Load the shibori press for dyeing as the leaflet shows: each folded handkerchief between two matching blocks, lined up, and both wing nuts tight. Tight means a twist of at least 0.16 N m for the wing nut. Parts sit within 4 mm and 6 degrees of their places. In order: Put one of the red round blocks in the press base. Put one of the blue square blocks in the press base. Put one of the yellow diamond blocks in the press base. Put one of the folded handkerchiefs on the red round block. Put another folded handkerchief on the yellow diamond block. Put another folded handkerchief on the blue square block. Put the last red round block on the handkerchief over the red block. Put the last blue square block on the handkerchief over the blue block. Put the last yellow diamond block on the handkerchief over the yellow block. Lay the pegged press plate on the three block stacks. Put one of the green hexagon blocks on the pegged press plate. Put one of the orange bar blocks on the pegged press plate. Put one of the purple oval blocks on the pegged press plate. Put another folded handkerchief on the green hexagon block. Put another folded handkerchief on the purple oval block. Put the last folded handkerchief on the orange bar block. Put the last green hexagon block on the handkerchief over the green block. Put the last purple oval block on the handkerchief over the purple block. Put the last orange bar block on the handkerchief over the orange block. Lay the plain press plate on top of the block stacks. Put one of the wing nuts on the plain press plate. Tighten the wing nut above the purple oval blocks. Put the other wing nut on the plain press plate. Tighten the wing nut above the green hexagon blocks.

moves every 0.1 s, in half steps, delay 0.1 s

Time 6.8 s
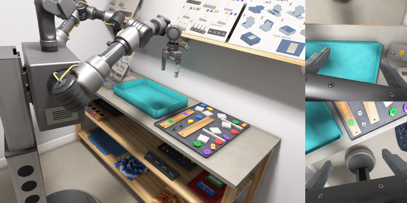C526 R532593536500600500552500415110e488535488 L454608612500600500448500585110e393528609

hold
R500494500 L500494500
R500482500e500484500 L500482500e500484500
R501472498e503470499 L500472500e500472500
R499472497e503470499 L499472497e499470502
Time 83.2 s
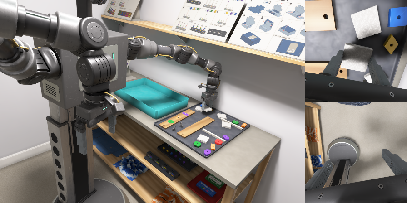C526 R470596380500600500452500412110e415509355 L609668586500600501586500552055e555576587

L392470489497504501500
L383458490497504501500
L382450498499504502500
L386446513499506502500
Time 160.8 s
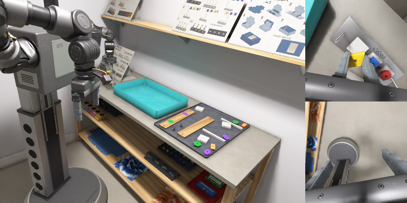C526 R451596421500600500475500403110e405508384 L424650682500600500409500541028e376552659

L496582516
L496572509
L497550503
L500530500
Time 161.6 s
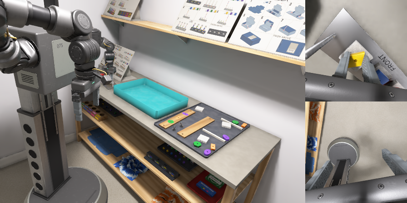C526 R451597421500600500475500403110e405508384 L423671685500600500408500540028e380566661

hold
hold
L500502500500498500511
hold
L500500500500500500500
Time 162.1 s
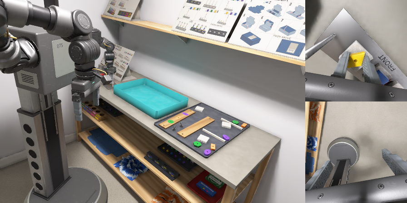C526 R451597421500600500475500403110e405508384 L423671685500600500408500539037e380566661

hold
L500488500
L498468499
L498440499
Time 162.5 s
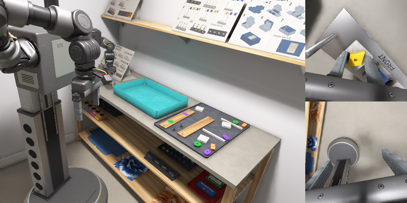C526 R451596422500600500475500403110e405508384 L423669685500600500408500540039e379566661

L500412500
L503404497500504500500e489438491
L508418490500512500500e490448492
L530448474498522499514
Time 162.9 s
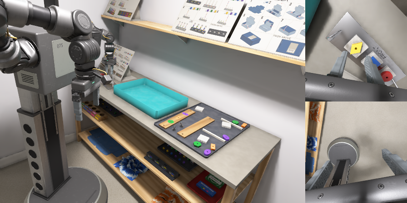C526 R451597421500600500475500403110e405508384 L424652685500600500409500541039e377554660

L559476451498532499500
L582494433500542500500
L597498419500552500500
L601500414500558500500e585508529
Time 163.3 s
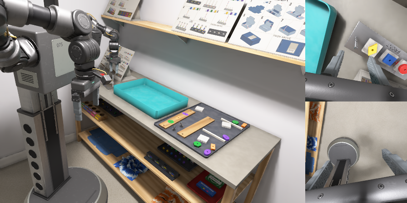C526 R451596422500600500475500403110e405508383 L437647673500600500423500564053e382549662

L602500412500564500500e596512529
L599500413500568500500e604514526
L603498415500574500500e622502520
L600500416497576501500e632496512
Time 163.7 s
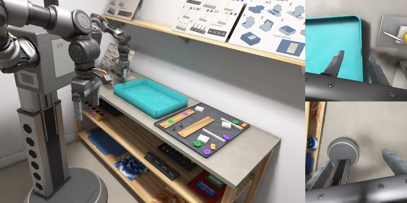C526 R451596421500600500475500403110e405508384 L458646655500600501462500592053e403551668

L602500412497578501500e636512502
L598500415500578500500e633516493
L597500417501580498500e628524484
L595500418500580500500
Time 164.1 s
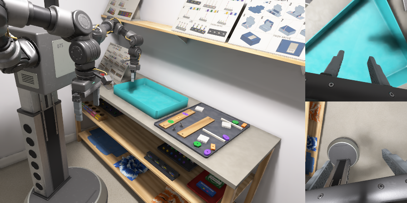C526 R451596421500600500475500403110e405509384 L480646636500600500519500598053e431553668

L592500419500578500500
L594500420500578500500
L594500420500580500500
Re502500501 L591500421500578500500e604530444
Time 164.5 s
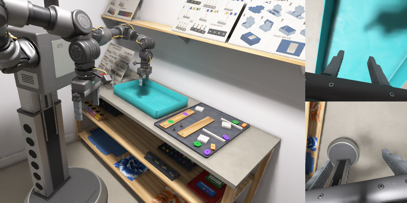C526 R451596422500600500475500403110e405509384 L500647619499600500571501571053e457561661

L591500421499576497500e602510438
L597496419499576497500e602496428
L596500416501578498500e601482419
Re500500500 L599500413501578498500e598466406
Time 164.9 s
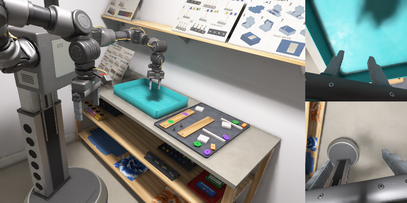C526 R451596422500600500475500403110e405508384 L520646602499600499598501521053e479565648

L601498414501576498500e589462396
L603498415501574498500e582468391
L601500414501568498500
L601512414501564498500
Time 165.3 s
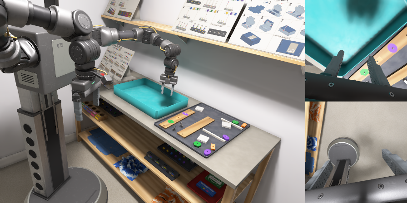C526 R451596421500600500475500403110e405508384 L541646584500600500594500466053e498558626

L592534419500558500500
L584558429498552499500
L567580443499544497500
L548584457499532497500
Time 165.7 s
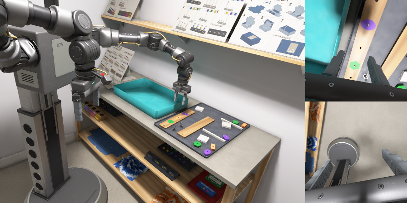C526 R451597421500600500475500403110e405508383 L560654567499600500573500431053e510561598

L530568474501516498500
L516544487501506498500
L504522495
hold
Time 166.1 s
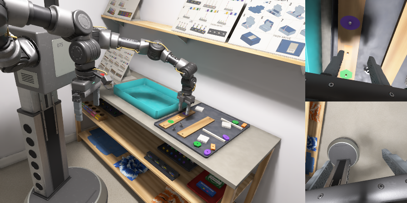C526 R451597421500600500475500403110e405508383 L566666562500600500564500423053e512571580

hold
hold
hold
L497520501503500503500
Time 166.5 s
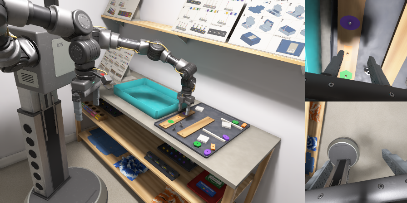C526 R451596421500600500475500403110e405508383 L566666562501600500564500423053e512572580

L497538501504500506500e500534452
L497548501506500507500
L499544502507500505500
L500532500
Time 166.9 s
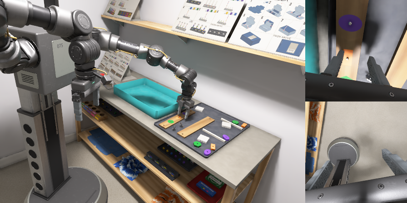C526 R451596421500600500475500403110e405509384 L566674562496600503564505423053e512578572

L500520500
hold
L500504500
L504506495
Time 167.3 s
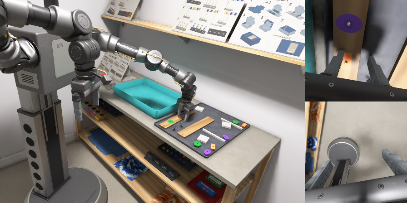C526 R451596421500600500475500403110e405508384 L566677562496600505564506423053e510584565

L511504489
L515504485
L514504486
L508504490
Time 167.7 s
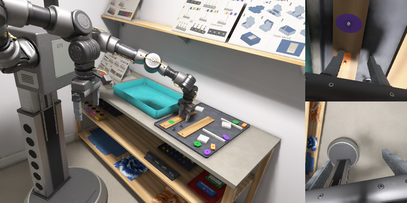C526 R451597421500600500475500403110e405508384 L568678560496600505564506423053e509587560

L503500497
L500482500
L502462501498500499517e509472504
L500452500500506500500
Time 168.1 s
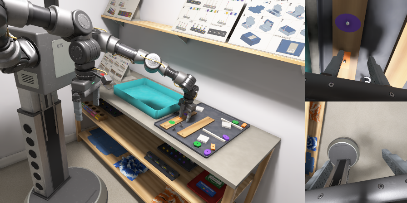C526 R451597421500600500475500403110e405508384 L569675559496600505564506423053e509587559

L496458500500518500500
L493472501500544500500
L492486503500568500500
L493494506500578500500
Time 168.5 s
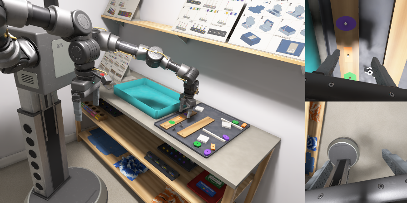C526 R451597421500600500475500403110e405508384 L568668559497600505545506411070e511579563

L494496504500580500500
L493496501500582500500
L491498501500582500500e502484536
L493498501497580501500e502492531
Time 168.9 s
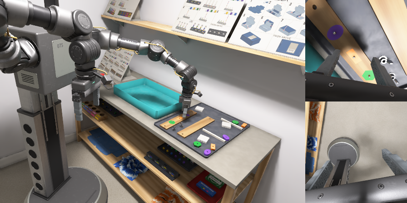C526 R451597421500600500475500403110e405508384 L567667560501600506487506401070e513571574

L496500500497580501500
L495500502497580501500e501490524
L493500501497578501500
L493498501499580502500e498498521
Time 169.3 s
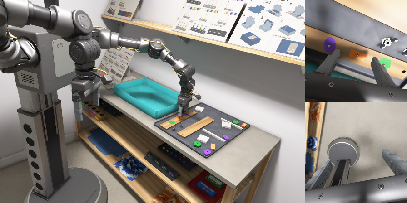C526 R451596421500600500475500403110e405508384 L565667560503600503434504425070e513569579

L494498500499582502500
L493500501498582504500e500498511
L493500501498580504500
L491500501499580502500e500496511
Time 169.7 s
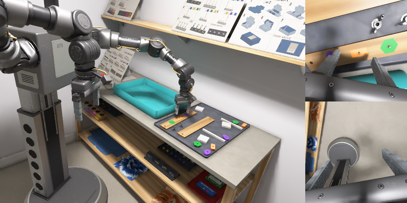C526 R451597421500600500475500403110e405508384 L564667560503600501403503476070e513568583

L493498501499580502500e499496508
L493498501499580502500
L490500502501582503500
L488500502501580503500
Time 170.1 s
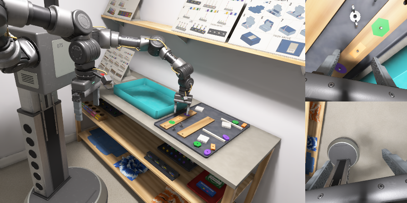C526 R451596421500600500475500403110e405508384 L562667560501600499406501534070e513566584

L490500502502572501500
L493498501500544500500
L497500501500518500500
L499500502
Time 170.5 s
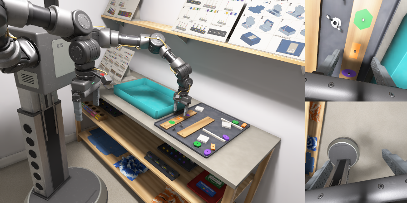C526 R451597421500600500475500403110e405508384 L560667561500600500429500570070e513563584

hold
hold
L504514500
L507532499
L505546498
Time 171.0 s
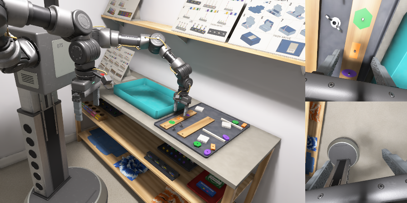C526 R451596421500600500475500403110e405508384 L561668561500600500429500570070e513564584

L503548499
L500540500
L500526500
L502512501500500500500
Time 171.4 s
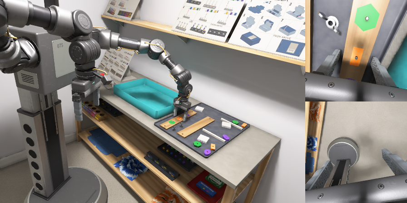C526 R451597421500600500475500403110e405508384 L562677560500600500429500570070e513572580

hold
hold
L498498499500500500481
hold
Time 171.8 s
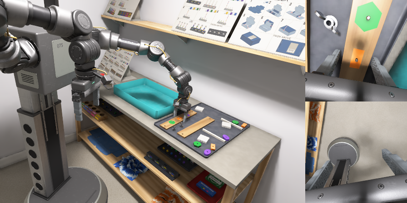C526 R451597421500600500475500403110e405508384 L562679561500600500429500570070e512573579

hold
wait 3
L500500500500500500492
hold
hold
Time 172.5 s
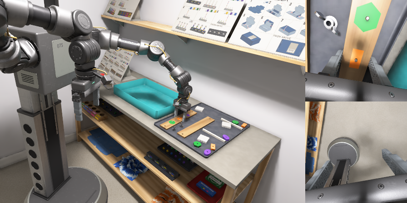C526 R451596421500600500475500403110e405508384 L562679561500600500429500570057e512573579

L500478500
L499452502
L496416505e502438536
L487394510500498500500
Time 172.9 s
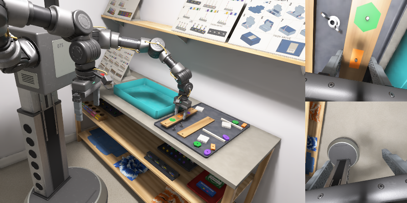C526 R451597421500600500475500403110e405508384 L562672561500600500429500570057e513569581

L473382523500490500500
L451392540499480502500
L429426561499466502500
L409462577499452502500
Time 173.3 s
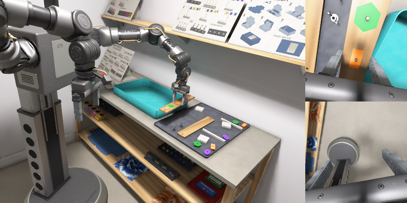C526 R451597421500600500475500403110e405509384 L555649567501600500422501562057e510552596

L398486588499442502500e442506638
L396496589499436502500e435520629
L396500589501430503500
L397498587501424503500
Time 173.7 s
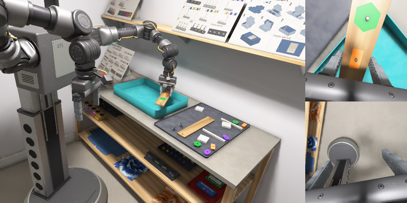C526 R451596422500600500475500403110e405509384 L534647585501600500403501523057e499551623

L400498584499422502500
L400500584499420502500
L403500583500420500500
L407500578502420501500
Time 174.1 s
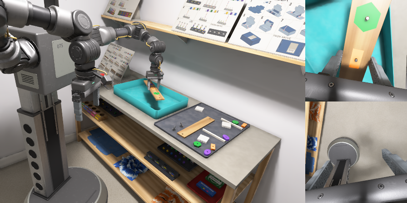C526 R451597421500600500475500403110e405509384 L513646603500600499406500466057e480556646

L410502575501420503500
L414502570499422502500
L428500559499434502500e406526543
Re502498501 L441498549502446501500e425506529
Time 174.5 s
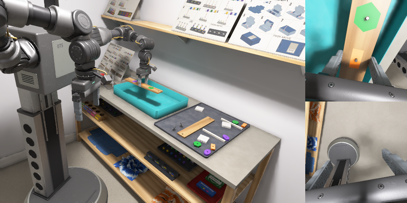C526 R451597421500600500475500403110e405509384 L494647619500600499440499420057e458564661

L449500544502452501500e436492523
L441502549501444503500e421488523
Re500500500 L430498559499432502500e404470523
L419498570500424500500e391446517
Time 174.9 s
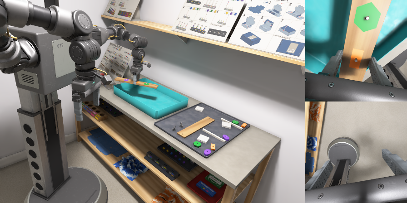C526 R452597421500600500475500403110e405508384 L482647629500600499477499403057e441564667

L413498572500422500500e396432506
L413498572502420501500e400424500
L416498571502420501500e401440493
L416498571500420500500e397462487
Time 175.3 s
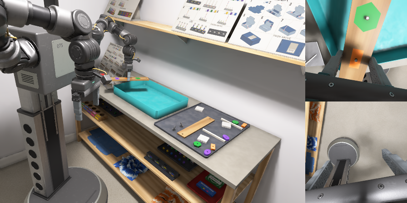C526 R451596422500600500475500403110e405509384 L464647645500600500535500406057e419551669

L413500572500422500500e397480483
L409498577500420500500e399486477
L407498578500420500500e400492474
L409500579502422501500
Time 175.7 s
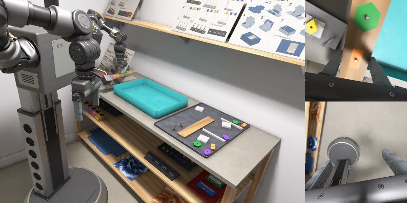C526 R451596422500600500475500403110e405508384 L446647661500600499582500442057e397545666

L404500584502422501500
L411498593502424501500
L422498604500426500500e463508485
L436500616500428500500e488516497
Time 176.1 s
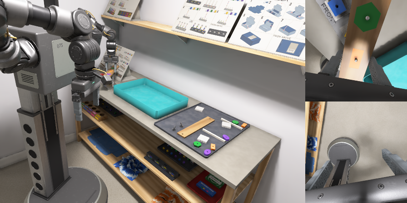C526 R451597421500600500475500403110e405508384 L426647680500600500600500497057e380544660

L453500623502434501500e517520511
L463500630501442503500e543522522
L468500630501448503500e565532531
L469500626502462501500e586530534
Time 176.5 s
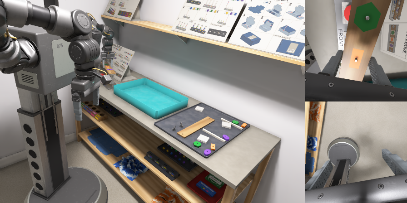C526 R451596421500600500475500403110e405509384 L416647707500600499590500543057e383548661

L472502614502480501500e605528533
L475500596504492502500e610536528
Re501498498 L485496572e592542519
L494496545e561534510
